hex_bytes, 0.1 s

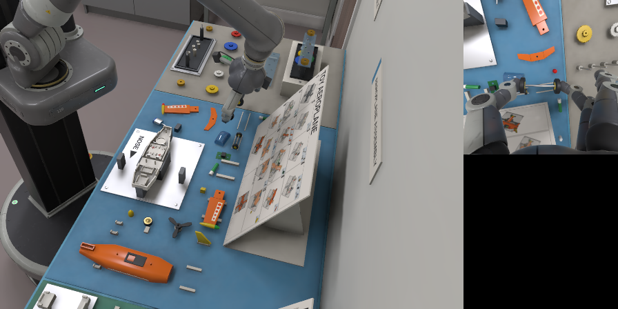R 63 807 910, -19 97 14, 41 -5 91, 71, tips 0 -49 176, 30 107 170, 0 45 177, -30 106 170. Base. Camera 887, 5 75 66, 100 -7 0

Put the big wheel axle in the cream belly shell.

8996C57D27BD7C896CA1C8008008008007E880C8008008008007E180C800800800
